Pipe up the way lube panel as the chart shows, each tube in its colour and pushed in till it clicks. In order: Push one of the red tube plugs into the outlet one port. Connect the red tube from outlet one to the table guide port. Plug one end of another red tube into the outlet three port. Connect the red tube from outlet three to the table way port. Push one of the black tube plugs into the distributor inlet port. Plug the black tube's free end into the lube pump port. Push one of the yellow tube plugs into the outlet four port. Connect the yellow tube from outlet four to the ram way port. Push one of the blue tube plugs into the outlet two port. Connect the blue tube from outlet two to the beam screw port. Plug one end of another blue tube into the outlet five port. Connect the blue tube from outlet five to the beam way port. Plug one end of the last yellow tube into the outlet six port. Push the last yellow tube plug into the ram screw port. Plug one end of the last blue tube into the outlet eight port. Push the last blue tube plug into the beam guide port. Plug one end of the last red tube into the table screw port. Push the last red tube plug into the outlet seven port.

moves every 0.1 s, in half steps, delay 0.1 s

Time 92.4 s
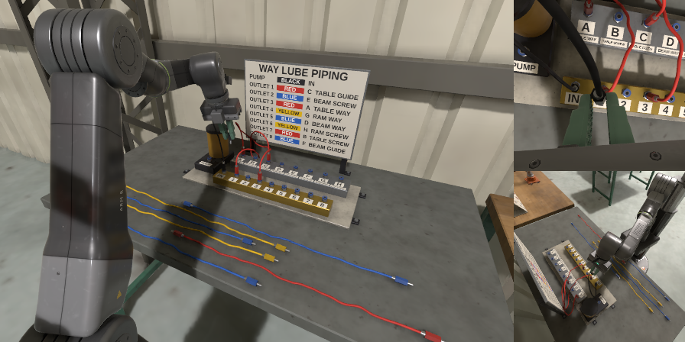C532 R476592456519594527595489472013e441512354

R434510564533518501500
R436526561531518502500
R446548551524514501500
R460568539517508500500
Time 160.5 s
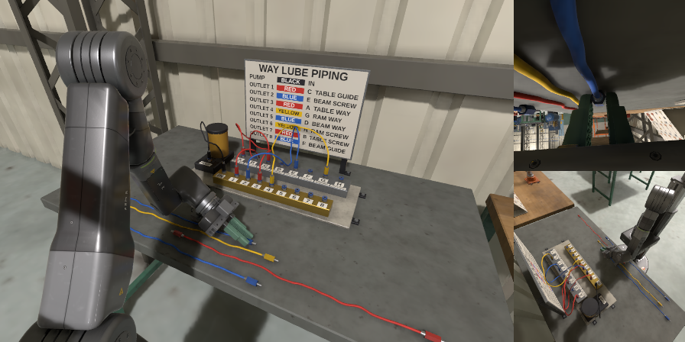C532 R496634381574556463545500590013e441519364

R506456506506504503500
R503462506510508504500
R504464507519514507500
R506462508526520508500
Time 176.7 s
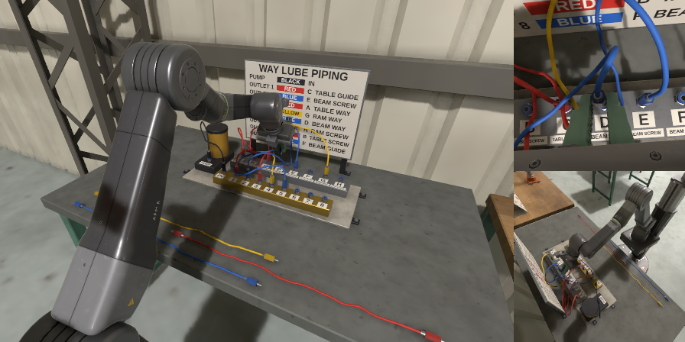C532 R524612466525583549589499455013e464524365

R500522497
hold
hold
hold
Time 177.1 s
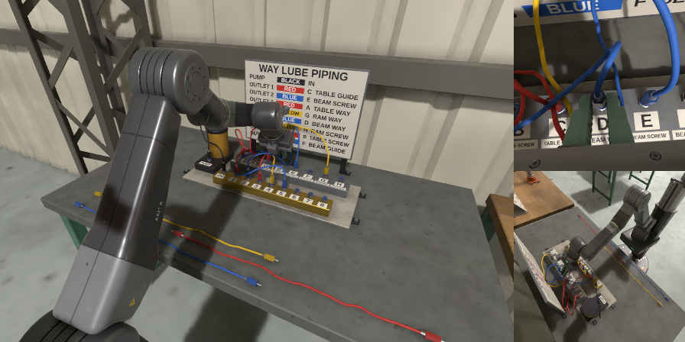C532 R524616466525583549589500455013e465526367

hold
hold
R501500499503500500500
R501504499506500497500
R501506496510500496500
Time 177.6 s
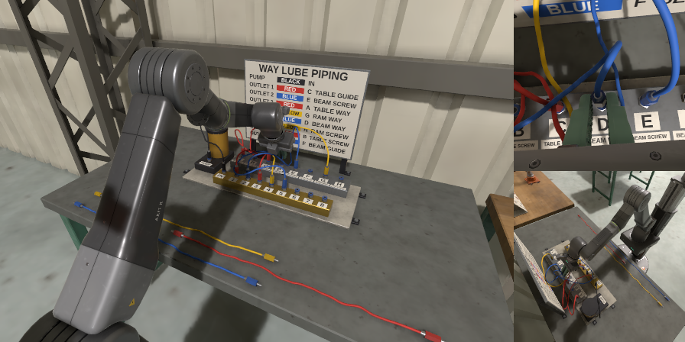C532 R525617466526582551589500455013e465526367

R500506497
R500508497
R499510499
R499510499
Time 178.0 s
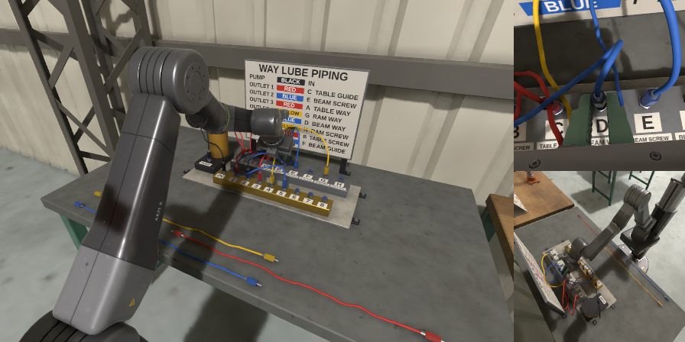C532 R525619466527580554589500455013e465526367

R500510497
R499512499
R499514499
R499516499
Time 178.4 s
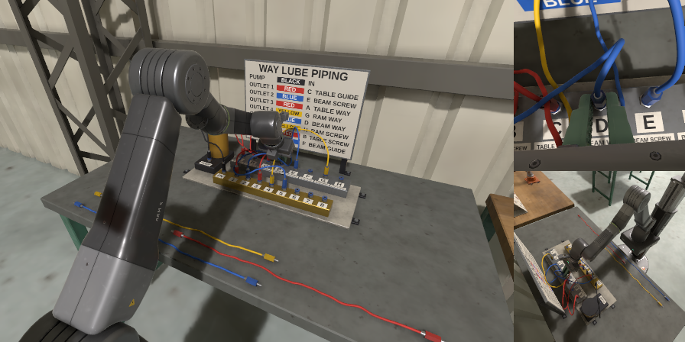C532 R525620465527580554589500455013e465526367

R499518499
R499522499
R499526499
R500528500
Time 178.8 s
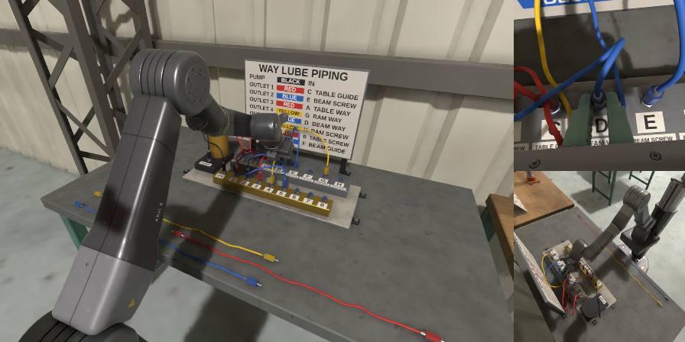C532 R525622465527579555589500455013e465527368

R500500500500500500500
R500500500499500501500
hold
hold
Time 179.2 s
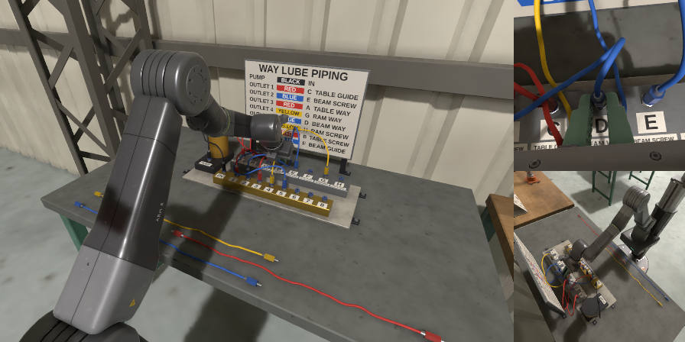C532 R525622465527580554589500455013e465527368

hold
hold
R499496499497500500500
R499494499
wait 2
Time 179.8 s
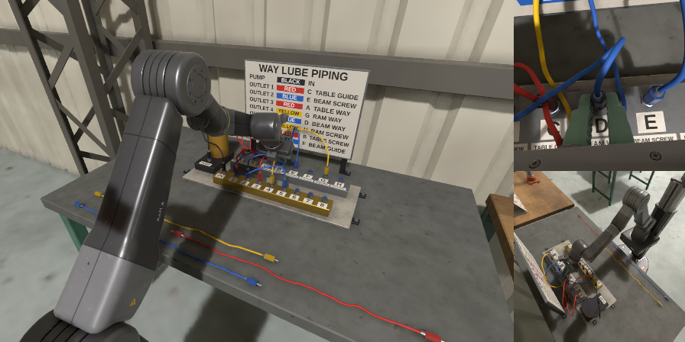C532 R525622466527580553589500455013e465527368

R499494499503500500511
hold
R499494499500500500500
hold
R497488492
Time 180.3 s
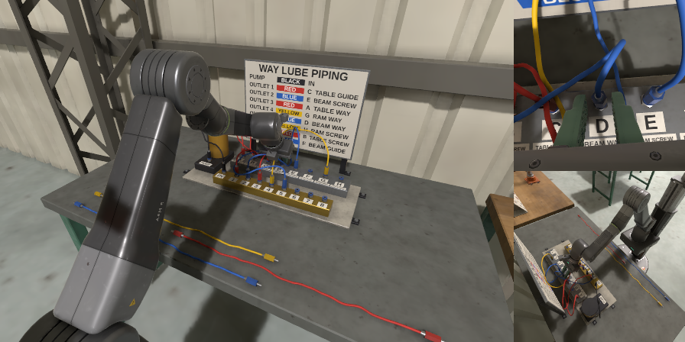C532 R525621466527580553589500455024e465527368

R491466480
R488438475
R490416479
R493406485
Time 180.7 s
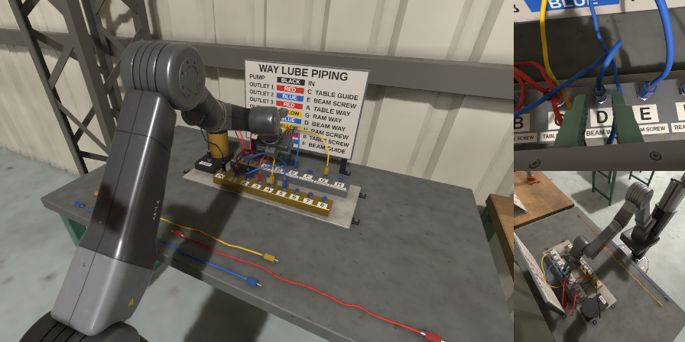C532 R523614463527580554589500455024e463522363

R495402487
R495402485
R492406473
R486424454
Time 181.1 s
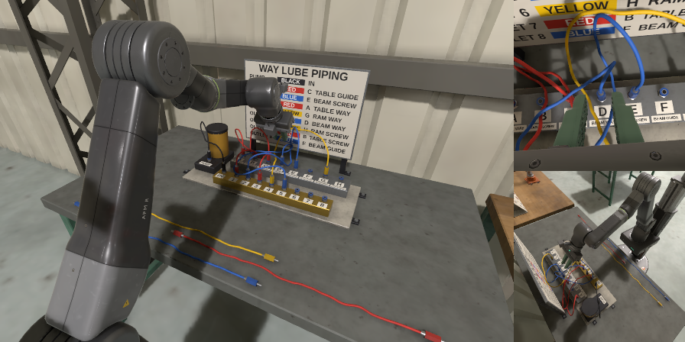C532 R522591459527580553589500455024e459513352

R481454433
R478478427
R481492435
R488500455
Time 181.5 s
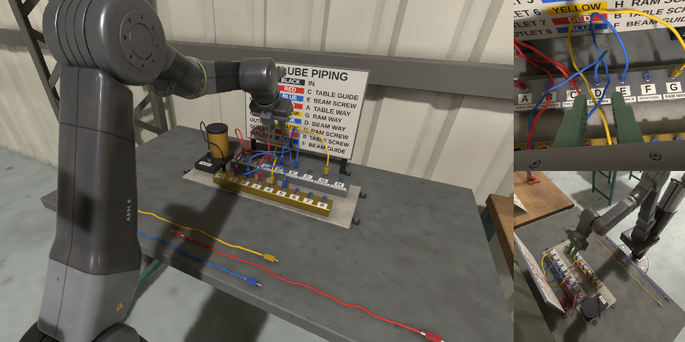C532 R518582445527580554589500455024e454505338

R495500479
hold
hold
R497500477494496497520
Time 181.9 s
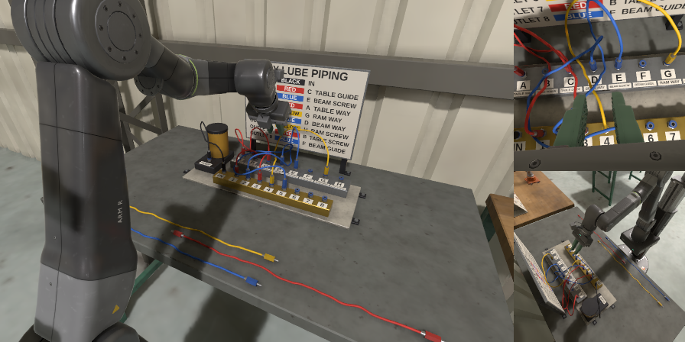C532 R517582441527580553589500455024e453505336

R493502458486490495500
R490500449479484493500
R492504451473480491500
R493506452470478491500
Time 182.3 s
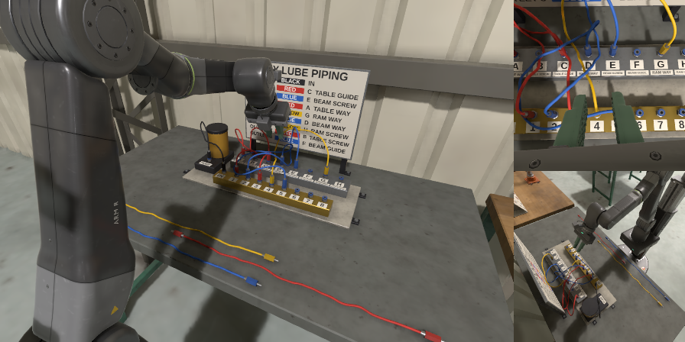C532 R515583433526585546593491464043e452503333

R492506451469478489500
R492508451469480489500
R490512452470480491500
R492514454470478491500
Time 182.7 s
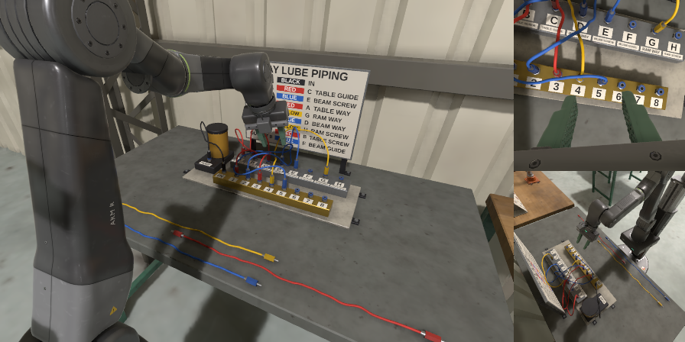C532 R514584424526591531596479481044e451502331

R492514454470478488500
R492514454470480488500
R492516454469480489500
R493518455469478489500
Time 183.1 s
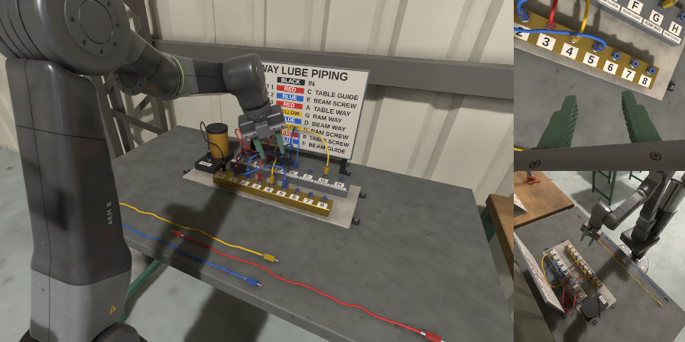C532 R512588414530594515595469502044e450502331

R492518456470478491500
R490518455470480491500
R492520454469480489500
R493520455469478489500
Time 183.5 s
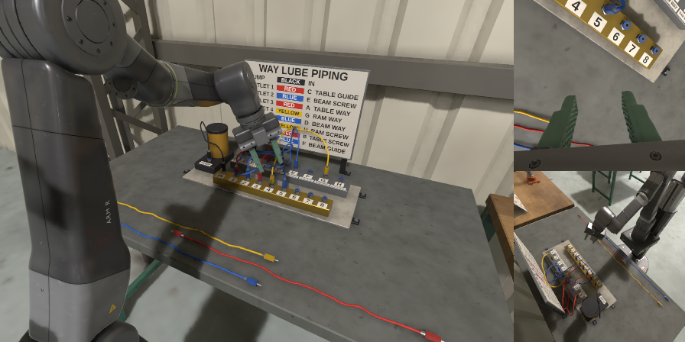C532 R510592403537593496590465528044e448502331

R492520456470478491500
R492520456471480489500
R493522455470480488500
R493522455469478489500
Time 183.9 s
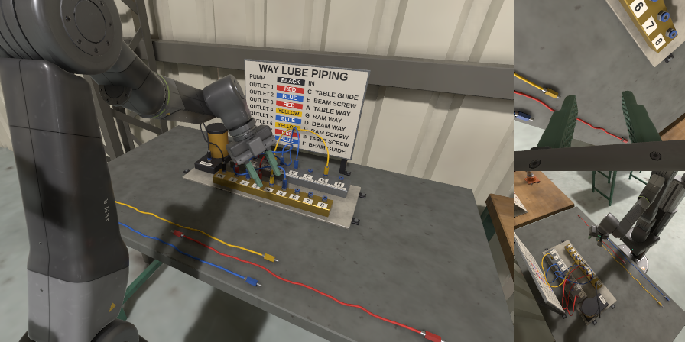C532 R509597394546587483581467549044e447502332

R492522456470478491500
R492524456470480491500
R492526456469480489500
R492526459469478489500
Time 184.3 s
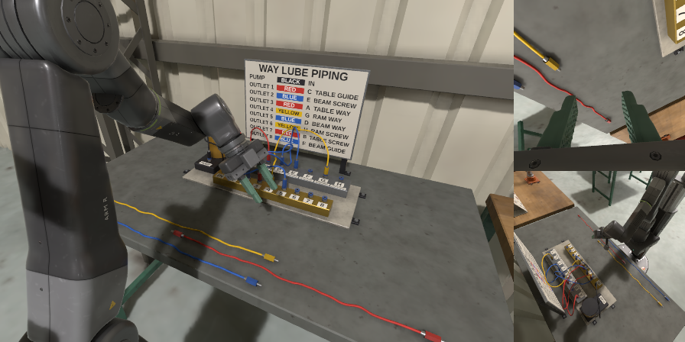C532 R507602386554579473570475566044e446502333

R492528459471478489500
R493530461471480489500
R493532463470480491500
R493536466472480492500
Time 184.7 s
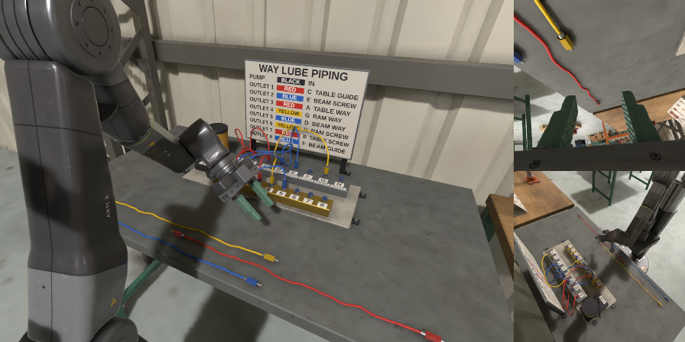C532 R506608377566567466557487581044e445504337

R495538468476482491500
R497538475484488493500
R497536480493494499500
R498520487497498500500
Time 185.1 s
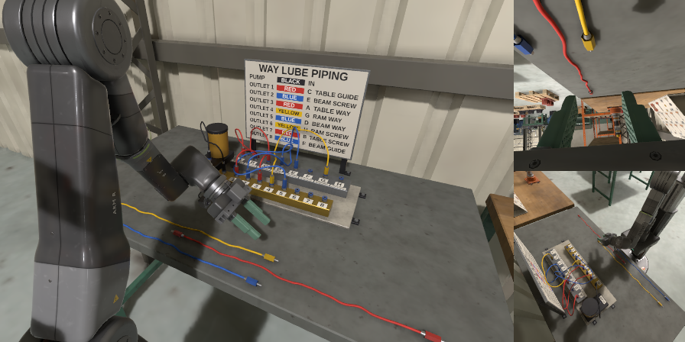C532 R505617370574556463545499590044e445508346

R500506494
hold
hold
R513520493500500500480
R524542487
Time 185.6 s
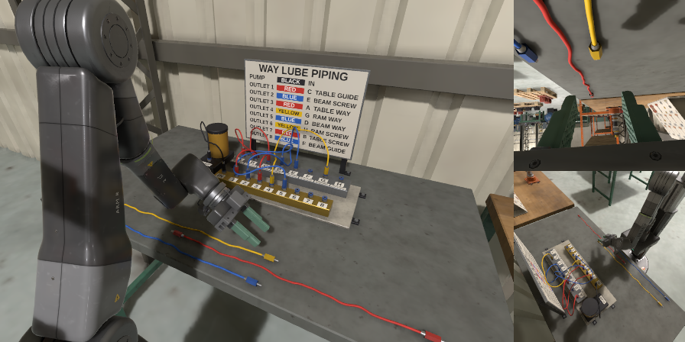C532 R505619369574556463544500590044e446509348

R525554485
R520554488
R510546493
R503534497
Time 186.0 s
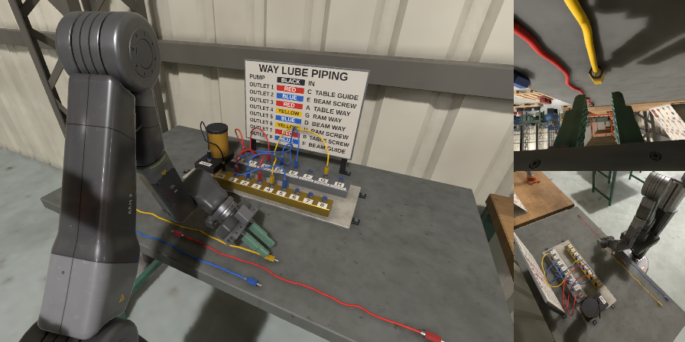C532 R510631367574556463544500590024e452515358

R500516497
R500504497
hold
R500498500501500501476
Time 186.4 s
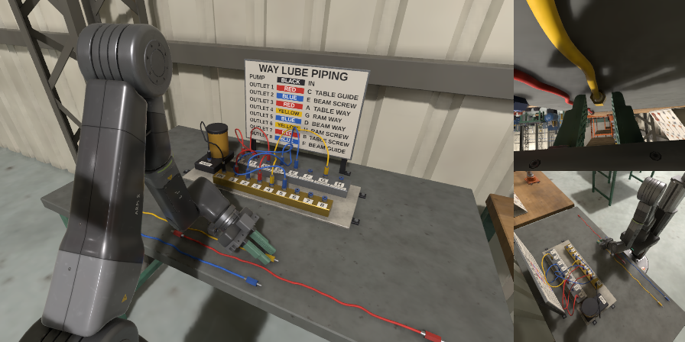C532 R510634367574556463544500590024e453517359

hold
hold
hold
hold
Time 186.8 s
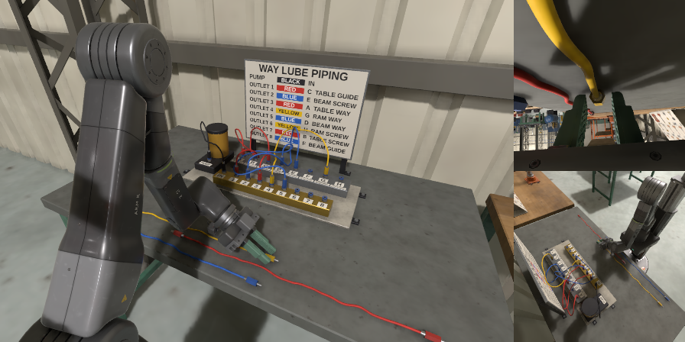C532 R510634367574556463544500590014e453517359

hold
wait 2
R500480503
R502462507
R503456508507504501500
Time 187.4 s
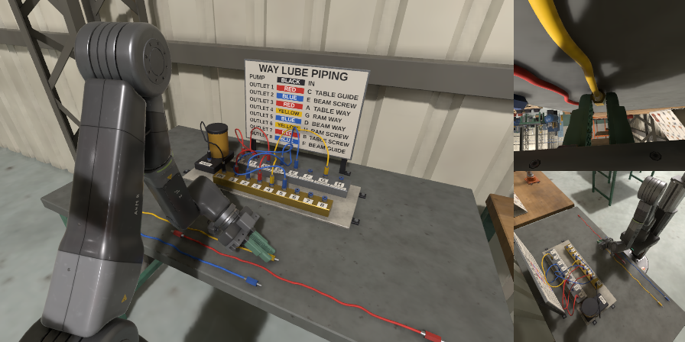C532 R510633367574556463544500590013e452516358

R504458507511508503500
R506460508519514507500
R506460511526520508500
R506462514527522509500
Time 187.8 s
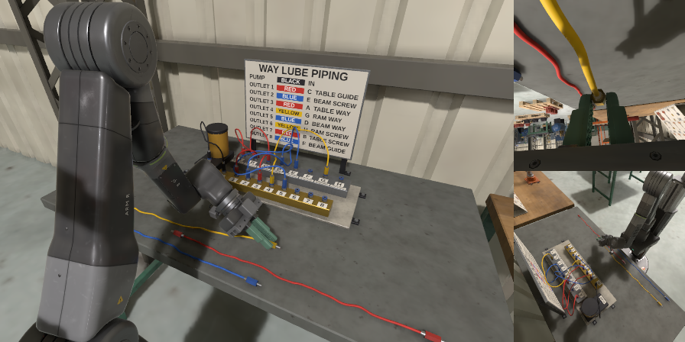C532 R511624369570562464550494587013e450510348

R506464517529522511500
R509466520530522509500
R510468521530522509500
R512472525529522511500
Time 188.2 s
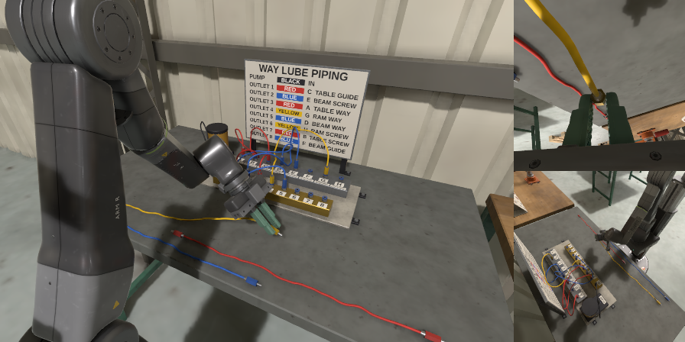C532 R513615374558575469566479572013e450504336

R512474528529522511500
R513476529529522511500
R513480529530522509500
R515484531530522509500
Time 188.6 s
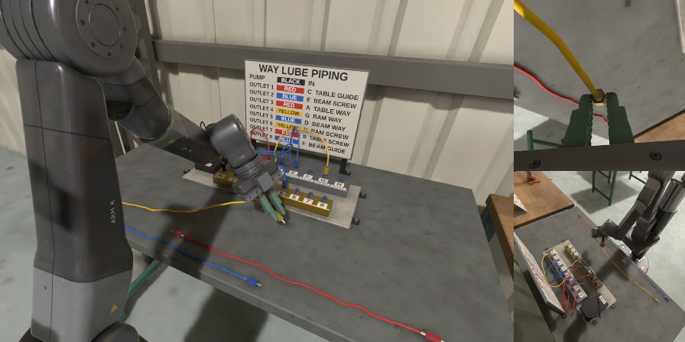C532 R515610379548584476577472557013e451503333

R516486532529522511500
R515488534529522511500
R515492534530522509500
R515494534530522509500
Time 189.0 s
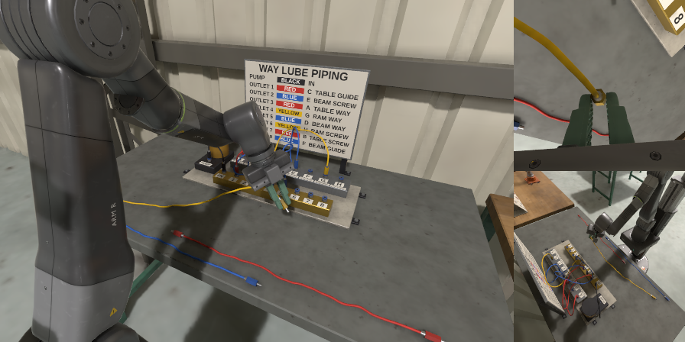C532 R519608386538592488588468536013e453503331

R515496534530522512500
R515496534530522512500
R515498534530522509500
R514500535530522509500
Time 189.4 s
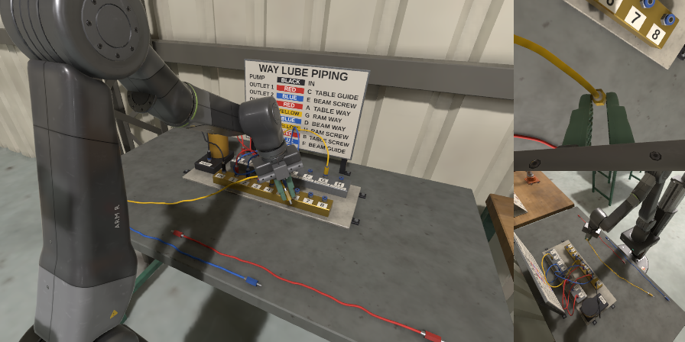C532 R523607395529595505595470510013e456503331

R514502535529522511500
R512504534529522511500
R512504534530522509500
R512504534530520509500
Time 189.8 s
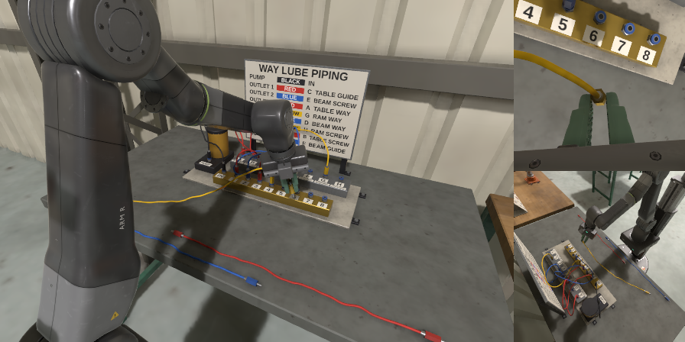C532 R526608402525595519597477491013e458504332

R512506534530522509500
R512510534529522511500
R511512532529522511500
R511512532530520509500
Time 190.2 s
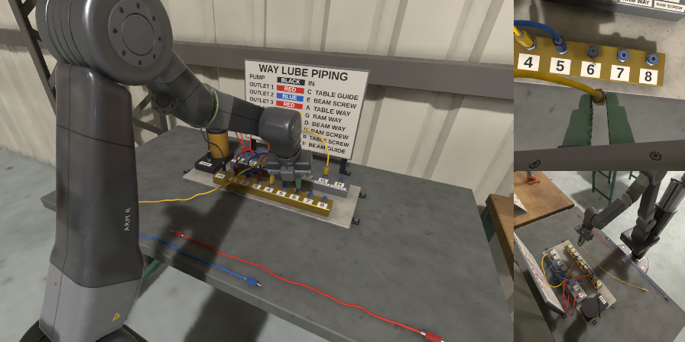C532 R528610410523590536595488471013e461505334

R509512531527518509500
R509516534519514507500
R509518537510508504500
R508516535
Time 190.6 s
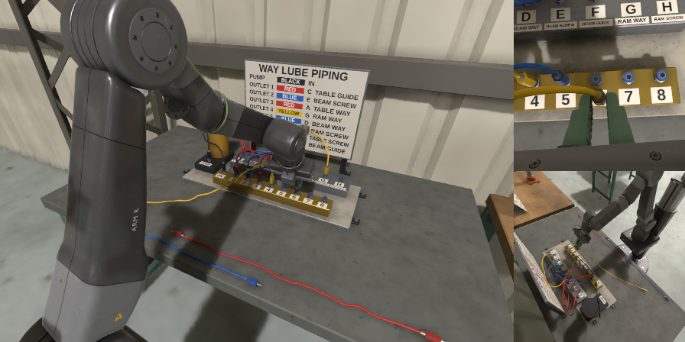C532 R531614419523584550590501456013e465508339

R508514530
R505508515501500499500
R500502503
hold
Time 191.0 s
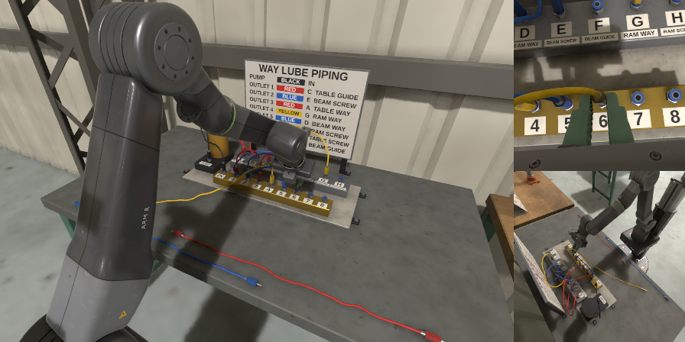C532 R533616424523583550590502456013e467510343

hold
hold
R500500500
R500504500
R500506500
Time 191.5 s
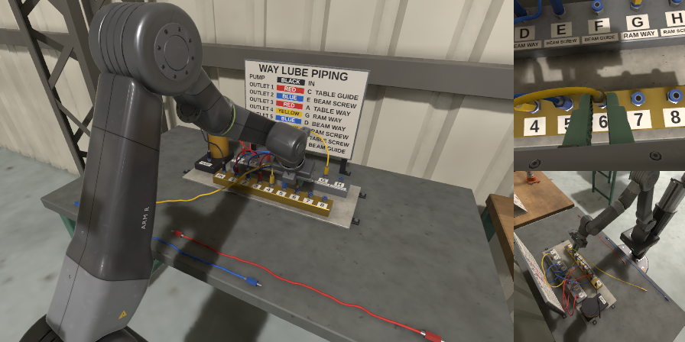C532 R533617424523583551590502456013e467510343

R499508499
R499510499
R499510499
R500510497
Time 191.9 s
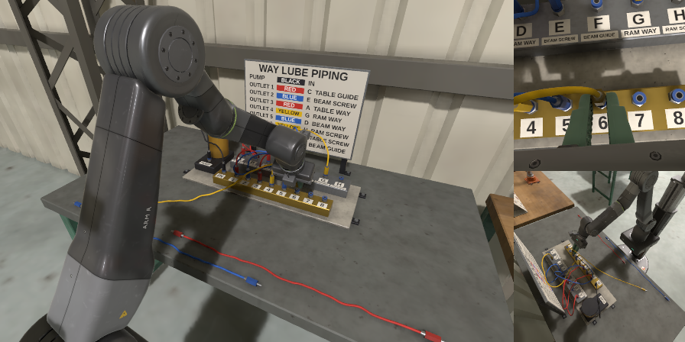C532 R533619424523583551590502455013e468511344

R497510497
R499512499
R499516499
R499516499
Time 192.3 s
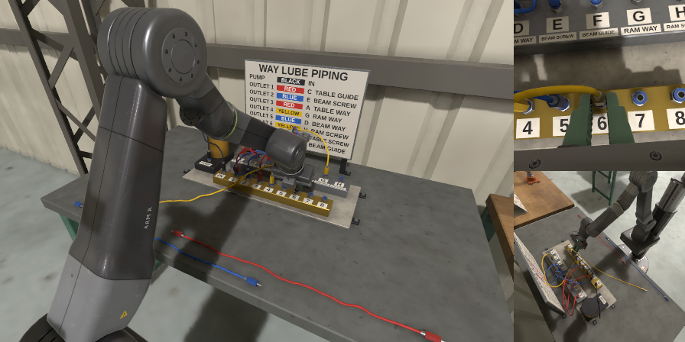C532 R533621424524583551590502456013e468512345

R499518499
R499522499
R499526499
R499524499
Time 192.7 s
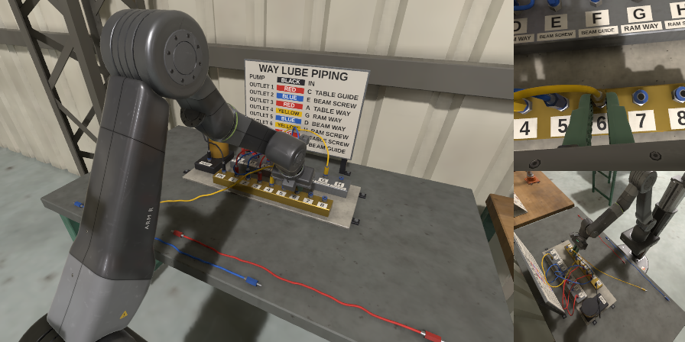C532 R533622424524582552590502456013e469512345

R499500499499500501500
hold
hold
hold
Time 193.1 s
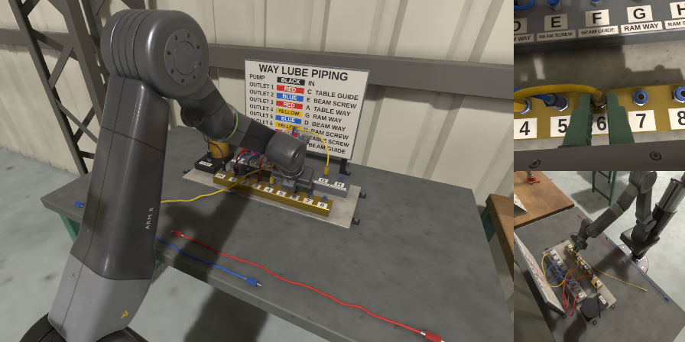C532 R533622424524582551590502456013e469512345

hold
hold
R499496499497500503500
R499494499
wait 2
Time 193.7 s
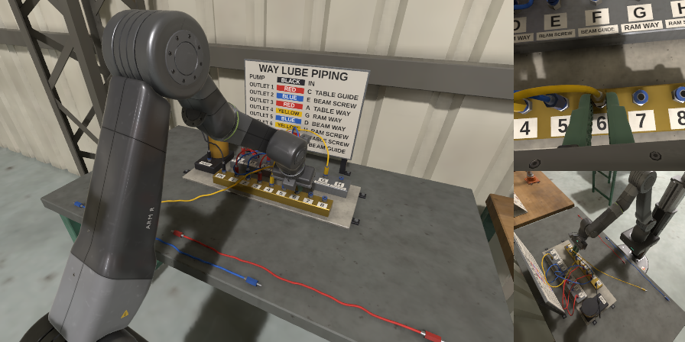C532 R533622424523583550590502456013e469512345

R499498499
hold
hold
hold
R499498499500500500511
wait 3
R496488493
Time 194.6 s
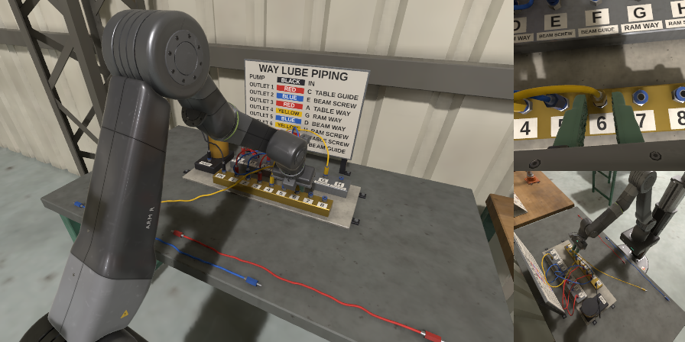C532 R533622424523583550590502456024e469512345

R490462482
R487434473
R488416475499502501500
R481416485496504507500
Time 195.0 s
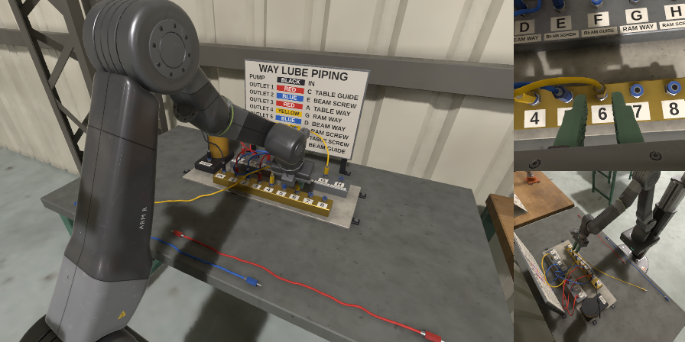C532 R531614421523583550590502456024e465509340

R460428493492510514500
R439446497488514522500
R422464501484516526500
R415482502482516527500
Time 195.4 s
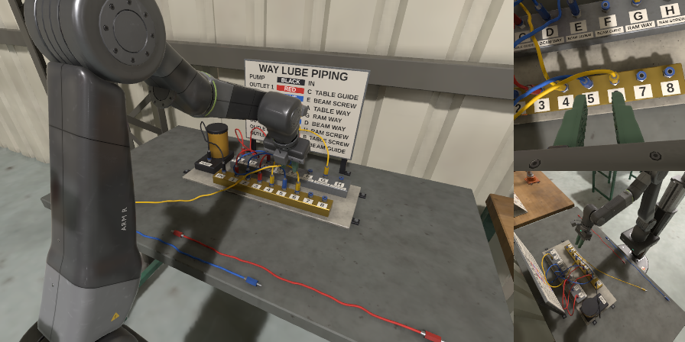C532 R521598419516589543585510448024e457503332

R411492504484518529500
R410498505482518530500
R410500505482516530500
R411502504482516530520
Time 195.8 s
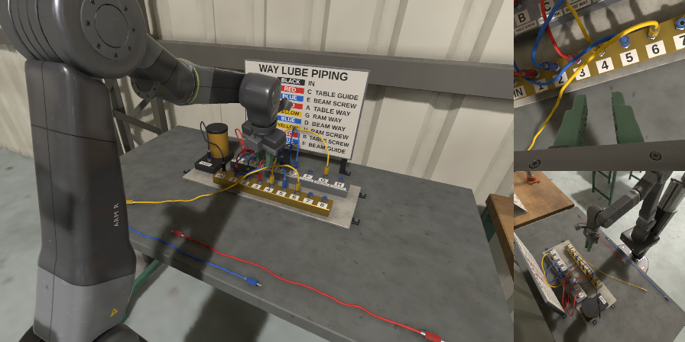C532 R502596420501596529574519435024e453503333

R411500504482518530500
R410500505482518530500
R410502505482518530500
R411502504482516530500
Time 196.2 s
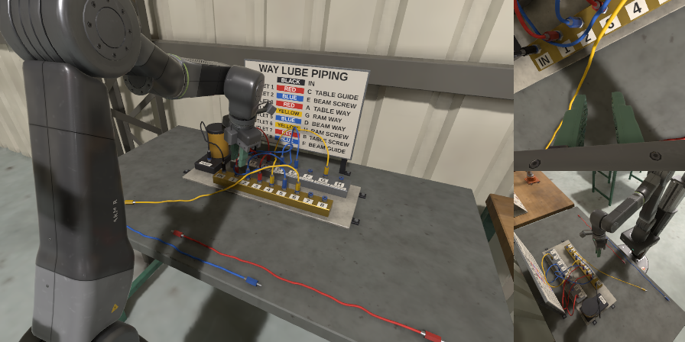C532 R483596421483597517559524423039e450504336

R412500505484516529500
R412500505484518529500
R411502504482518530500
R411502504484518532500
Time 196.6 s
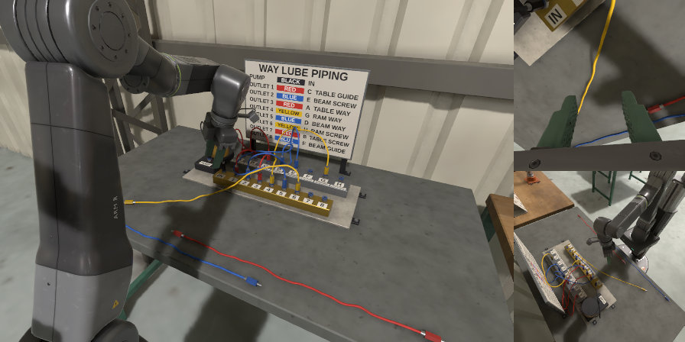C532 R466597422467594509545524414044e449505339

R411500504485518530500
R411500504482518530500
R411502504482518530500
R412502505484518529500
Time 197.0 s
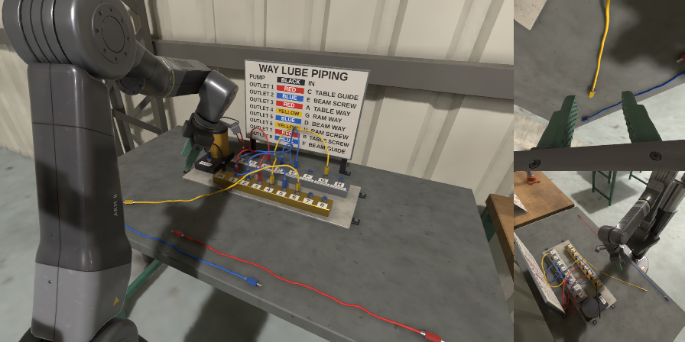C532 R445597423446584503526520405044e446507343

R412502505485518530500
R411504504484518532500
R414510504482518530500
R417518504484518529500
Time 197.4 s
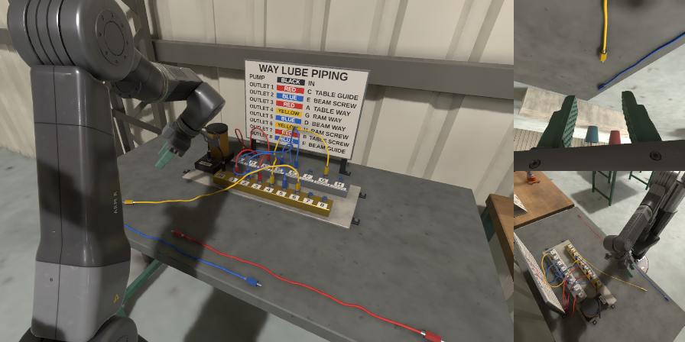C532 R425598425429571501509511401044e444508347

R422528503485516527500
R432534502489514523500
R455538501493510513500
R476532499497504506500
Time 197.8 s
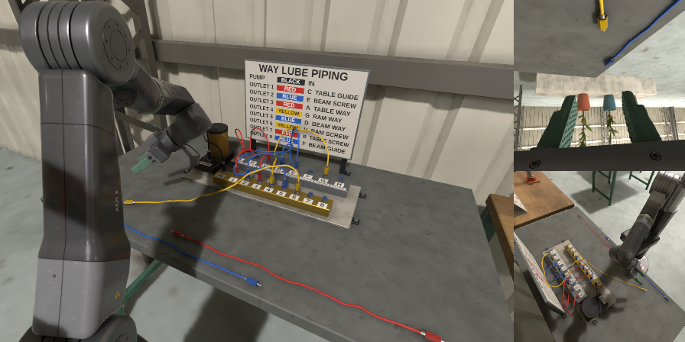C532 R411603426419558503498502400044e443511351

R490516499
hold
hold
R490522493500500500480
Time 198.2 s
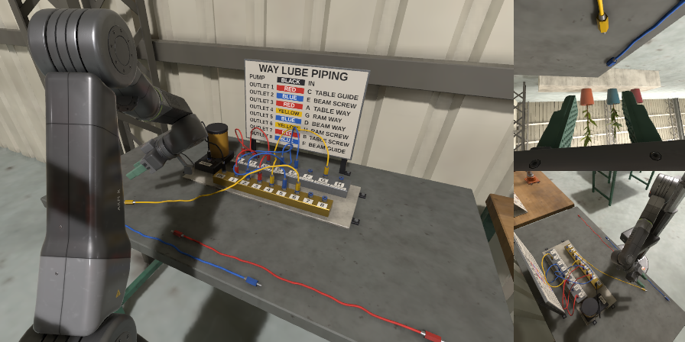C532 R407608426417556503496500400044e442512354

R477548492500498500500
R467570491500496500500
R466578490501496501500
R470576491501496501500
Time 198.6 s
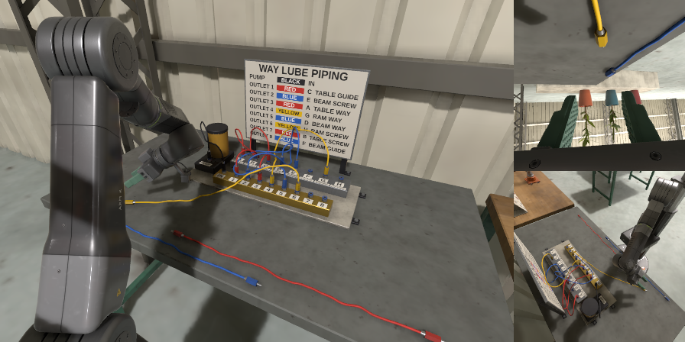C532 R403617425417556502498500400034e440516359

R480566492
R489550495
R496534496
R500518497
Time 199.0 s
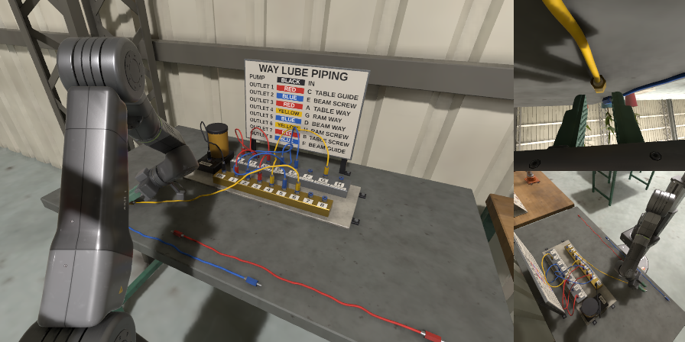C532 R398633424417556501500501400024e438523369

hold
hold
R501496499500500500476
hold
hold
